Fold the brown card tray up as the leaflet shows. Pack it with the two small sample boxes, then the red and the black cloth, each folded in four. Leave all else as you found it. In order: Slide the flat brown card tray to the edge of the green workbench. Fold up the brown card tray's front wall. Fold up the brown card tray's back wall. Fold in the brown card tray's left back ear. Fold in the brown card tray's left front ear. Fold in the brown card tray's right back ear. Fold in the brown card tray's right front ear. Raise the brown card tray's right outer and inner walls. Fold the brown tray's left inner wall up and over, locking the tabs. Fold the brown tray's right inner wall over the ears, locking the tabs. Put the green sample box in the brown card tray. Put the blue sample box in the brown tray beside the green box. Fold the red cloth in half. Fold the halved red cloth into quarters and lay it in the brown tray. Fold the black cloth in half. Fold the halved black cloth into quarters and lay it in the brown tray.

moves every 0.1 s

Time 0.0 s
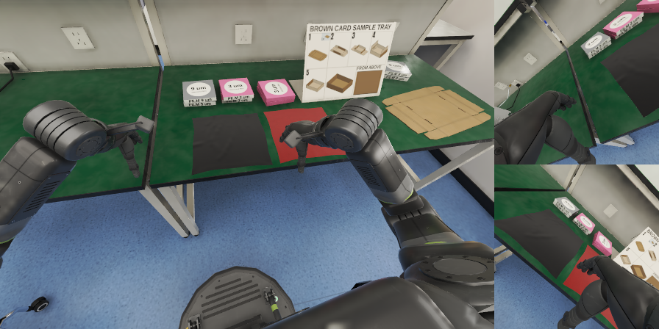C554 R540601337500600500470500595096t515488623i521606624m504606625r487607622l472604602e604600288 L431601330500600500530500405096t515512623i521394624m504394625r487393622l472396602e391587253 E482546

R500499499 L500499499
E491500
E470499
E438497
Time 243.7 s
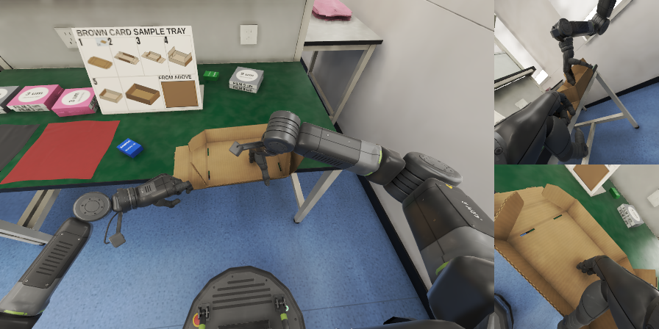C554 R514623335509597477467525591096t515486622i521604625m504604625r488607622l472605602e594581302 L455633316545585527427552457019t517477607i517429608m506456574r490460566l478461560e393610222 E494546

R501509498
Rt500505501m501505501
hold
Rt500506501m501506501
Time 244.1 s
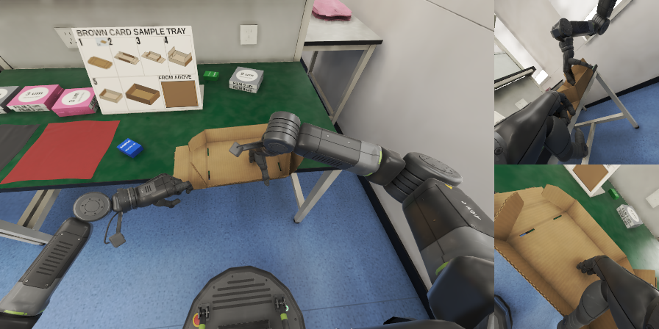C554 R514623335509597478467524591096t515487622i521604625m504604625r488607622l472605602e594581302 L455633316545585527427552457019t517477607i517429608m506456574r490460566l478461560e393610222 E494546

hold
Rt500504501m501507501
R502510498t501504501
R502511498m501508500
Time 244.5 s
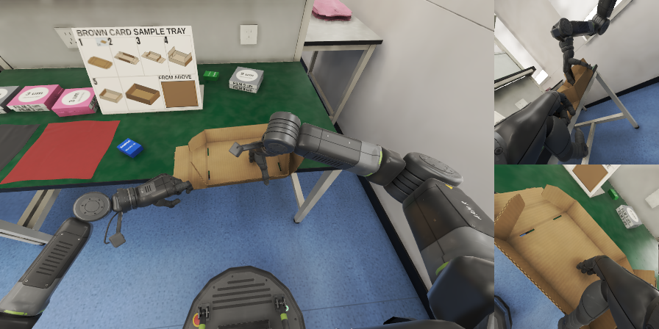C554 R514623335508597478467523591096t515490623i521604625m504604626r488607622l472605602e594581302 L455633316545585527427552457019t517477607i517429608m506456574r490460566l478461560e393610222 E494546

Rm501509500
L500500503
Rm501510499 L500500505500500499500
R501511498495499499500t500502501 L500500507
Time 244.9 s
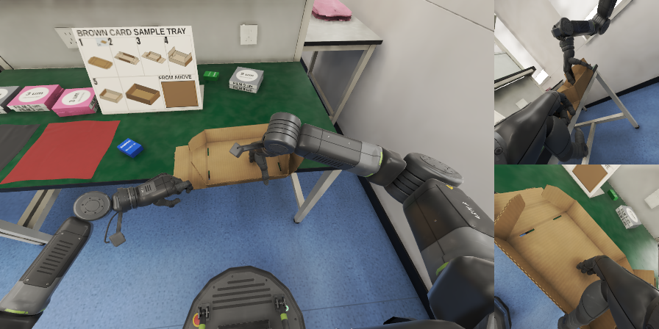C554 R514623335508597479467523591096t516491623i521604625m504604626r488607622l472605602e594581302 L455633316545585527427553457019t517477607i517429608m506456574r490460566l478461560e393610223 E494546

Rm502511499 L499499507501501499500
L499499507501501499500
Rt499502500m502512499 L499500507
L500500508500500499500
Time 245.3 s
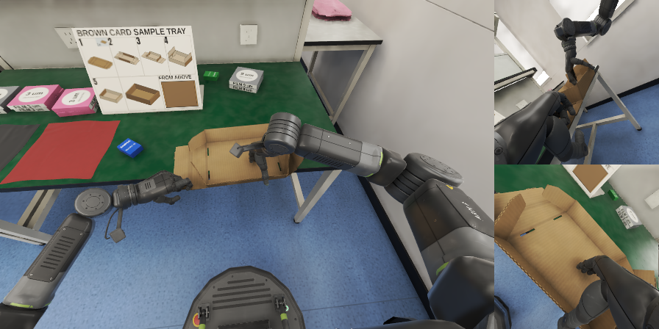C554 R514623335508597479466523591096t516490623i521604625m504604626r488607622l472605602e594581302 L455633319547584527427554458019t517477607i517429608m506456574r490460566l478461560e394611225 E494546

Rm502512498 L500499508500500499500
Rm502513498 L499499507500500499500
L499500507501500499500
R501510499m502514498 L499500507
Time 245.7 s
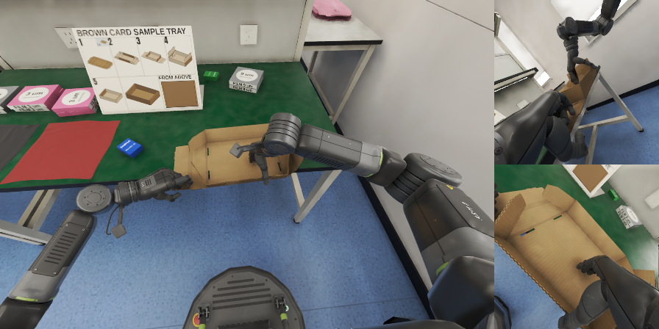C554 R514623335508597479466523591096t516491623i521604625m504604625r488607622l472605602e594581301 L454633321548583528428555459019t517477607i517429608m506456574r490460566l478461560e395612227 E494546

L500500508
L500500508500500499500
Rm502515498 L500500507
L499500507
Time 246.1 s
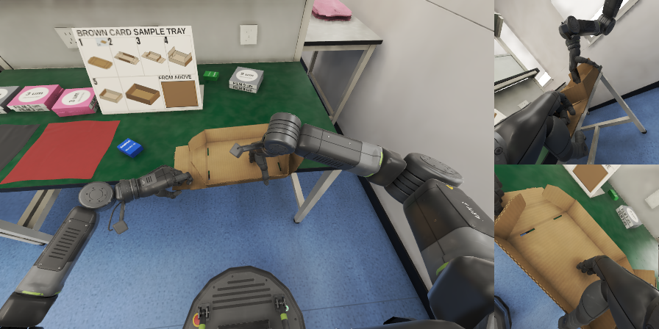C554 R514623335508597479466523591096t516492623i521604625m504605625r488607622l472605602e594581301 L454632324549582528428557459019t517477607i517429608m506456574r490460566l478461560e396612229 E494546

L499500507
Rm502516498 L499500508
L500500508
L499500508
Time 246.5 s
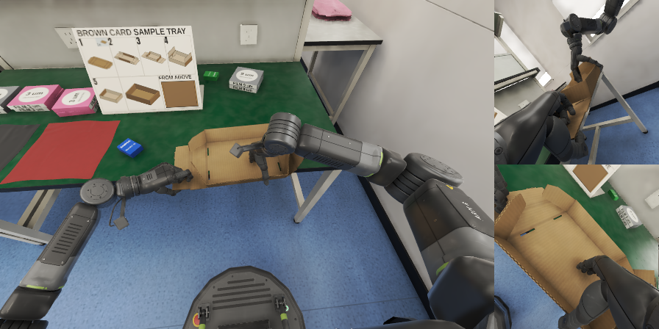C554 R514623335508597479466523591096t516492623i521604625m504605625r488607622l472605602e594581302 L454632326549583528428556459019t517477607i517429608m506456574r490460566l478461560e397613231 E494546

Rm503517497 L499500507
L500500505
hold
hold
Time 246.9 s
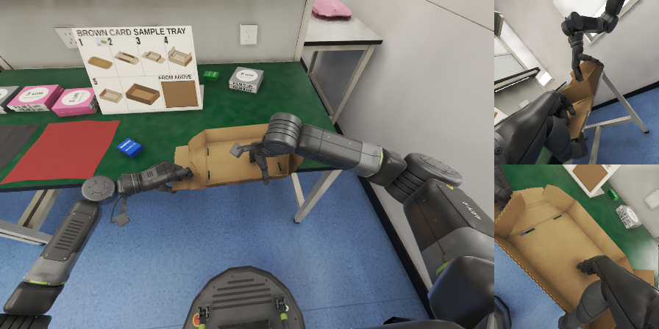C554 R514623335508597479466523591096t516492623i521604625m504605625r488607622l472605602e594581301 L454632328549583528428556459019t517477607i517429608m506456574r490460566l478461560e397613233 E494546

Rm502518497
hold
hold
Rt500499500m502518496
Rt500497500 L499501503
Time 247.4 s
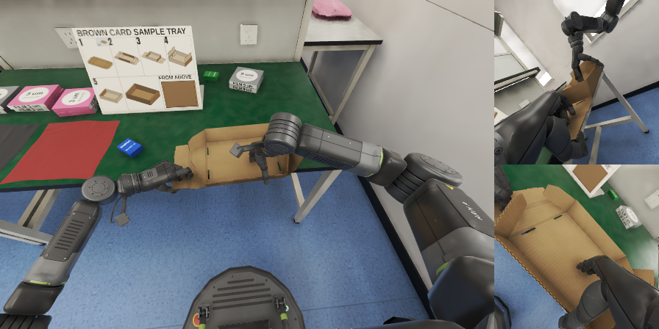C554 R514623335508597479466523591096t515492623i521604625m505607626r488607622l472605602e594581301 L454632328549583528428556459019t517477607i517429608m506456574r490460566l478461560e397613233 E494546

Rt500496500
L500501503
Rm501516496
hold
hold
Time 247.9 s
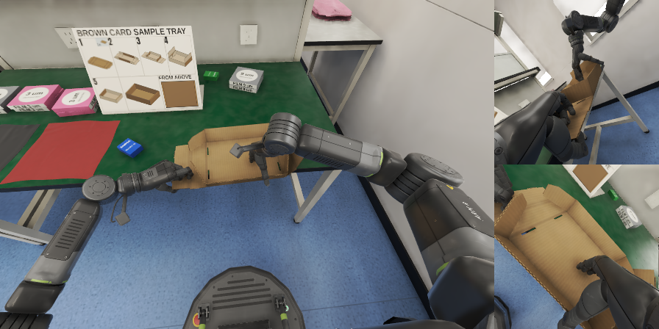C554 R514623335508597479466523591096t515488623i521604625m504607625r488607622l472605602e594581301 L454633328549583528428556459019t517477607i517429608m506456574r490460566l478461560e397613233 E494546

hold
Rm501516497 L498498501
L497496501
L498495501
L499495502
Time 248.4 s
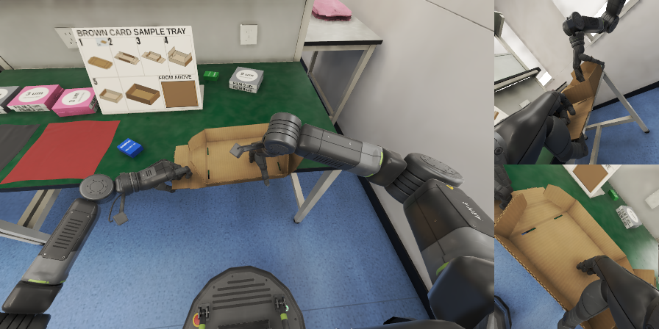C554 R514623335508597479466523591096t515488623i521604625m504607625r488607622l472605602e594581301 L453631328549583528428557459019t517477607i517429608m506456574r490460566l478461560e397612233 E494546

L500494502499499501500
Rm501515497 L500493502
L500494502
Rm500510499 L500494502
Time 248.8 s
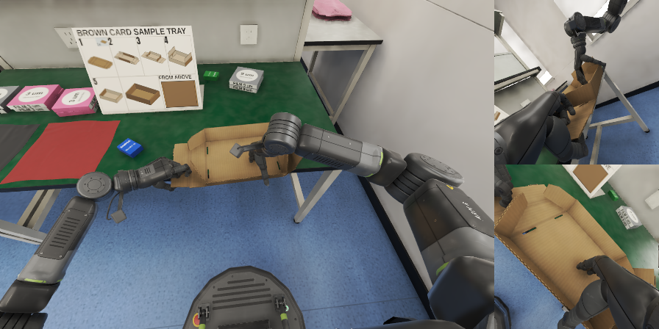C554 R514623335508597479466523591096t515488623i521604625m504612624r488607622l472605602e594581301 L453629329548583528428556458019t517477607i517429608m506456574r490460566l478461560e396611234 E494546

Rm500509499 L500494502
Rm500508499 L500493502t500499499
Rm500507499 L500493502
Rm500506500 L501493502500500501500
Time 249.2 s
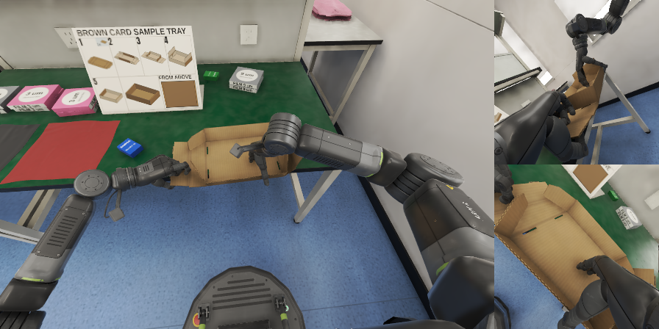C554 R514623335508597479466522591096t515488623i521604625m504611624r488607622l472605602e594581301 L453627329548583528428556458019t517477606i517429608m506456574r490460566l478461560e395611234 E494546

Rm500505500 L501493502
Rm500504500 L502493502
Rm500504500 L502493502499500500500t499499500
Rm500503500 L502494502
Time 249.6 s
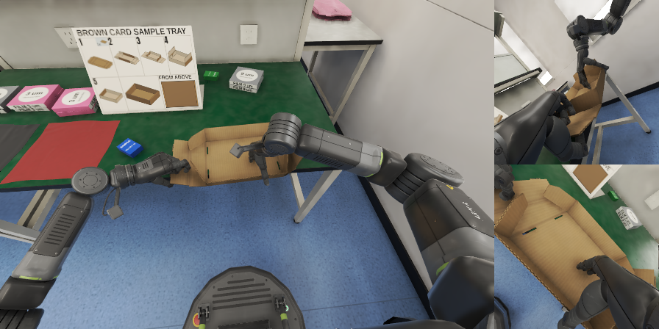C554 R514623335508598479466522591096t515488623i521604625m504611625r488607622l472605602e594581301 L453624329547583528428555458019t517477606i517429608m506456574r490460566l478461560e394610235 E494546

Rm500502501 L502494503499500501500
R502511498m500501501 L502493502t499499499
L502493502
Rm500501501 L502493502
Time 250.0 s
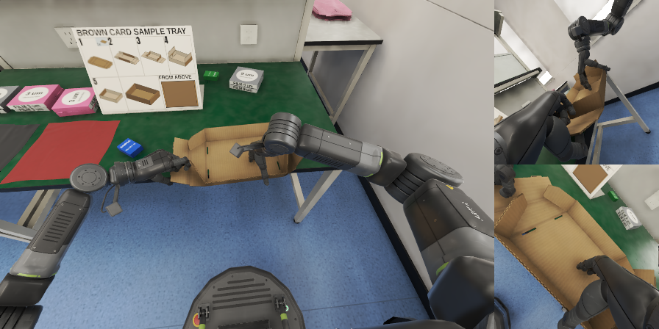C554 R514623335508598479466522591096t515488623i521604625m504609625r488607622l472605602e594581301 L454622330547584527428554457019t517477607i517429608m506456574r490460566l478461560e394609236 E494546

Rm500500501 L503493502
L503493502
Rm500499501 L503494502499500501500
L503494501
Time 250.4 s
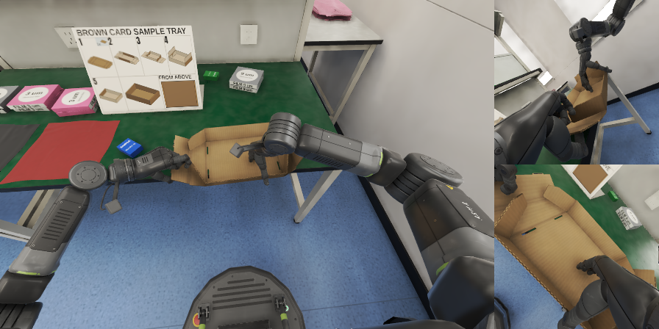C554 R514623336508598479466522591096t515488623i521604625m504609624r488607622l472605602e594581301 L455620330547584527427554457019t517477606i517429608m506456574r490460566l478461560e393609238 E494546

R503511496m500498502 L504493501
R503511496 L504493501
L504493501500500501500
Rm500497502 L504494501
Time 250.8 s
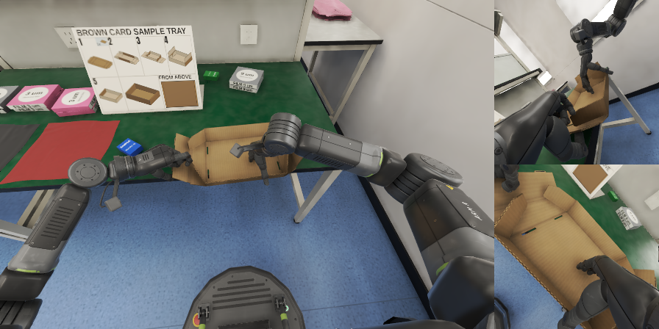C554 R514623336508598480465522591096t515488623i521604625m504609624r488607622l472605602e594581301 L456617331546585527427553457019t516477606i517429608m506456574r490460566l478461560e393608239 E494546

L504494501
R503512496m501496503 L504494501t500498499
L505494501
Rm501495503 L505494501499500501500
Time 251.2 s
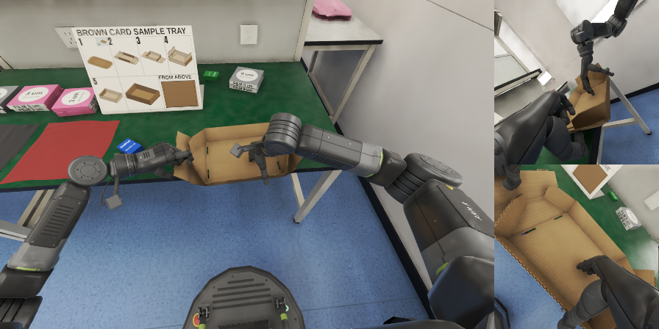C554 R514623336508598480466522591096t515488623i521604625m504608625r488607622l472605602e594581301 L457615331546585527427553457019t516477606i517429608m506456574r490460566l478461560e393607240 E494546

L505494501
L505494501
Rm500495502 L505494501
L505494501
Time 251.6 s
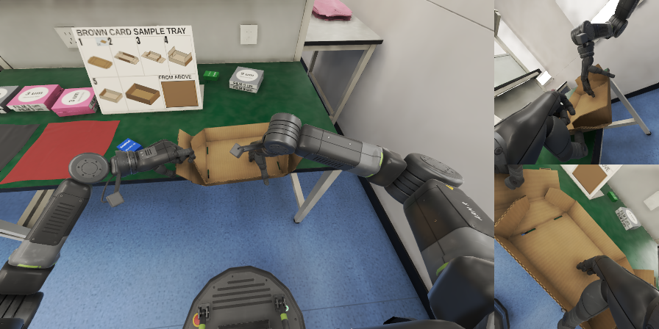C554 R514623336508598480466521591096t515488623i521604625m504608625r488607622l472605602e594581301 L459613331545585526427552457019t516477606i517429608m506456574r490460566l478461560e393607242 E494546

Rm500494502 L505495501500500501500t501499499
Rm500494503 L505495501
L506495501
Rm500494503 L506494501
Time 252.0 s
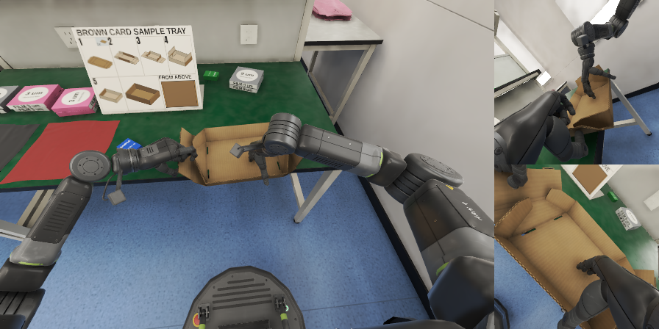C554 R514623336508598480465521591096t515487623i521604625m504608625r488607622l472605602e594581301 L461612331545586526426552457019t517477606i517429608m506456574r490460566l478461560e393607243 E494546

L506495501499500501500t500499500
Rm500493502 L506495501
L506495501
L507495501
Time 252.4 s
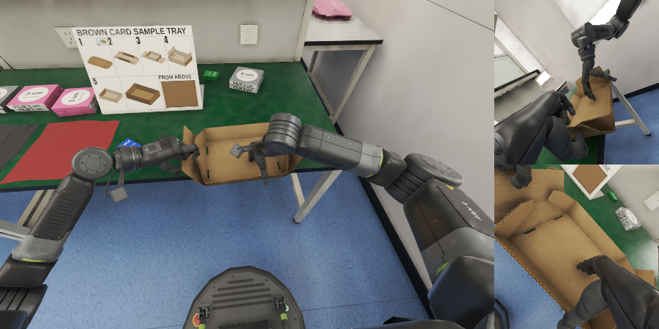C554 R514623336508598480465521591096t515487623i521604625m504608625r488607622l472605602e594581301 L462610332544586526426551456019t517477607i517429608m506456574r490460566l478461560e393606245 E494546

Rm500493503 L507496501
Rm501492503 L506496501500500501500
L506496501
L507496501
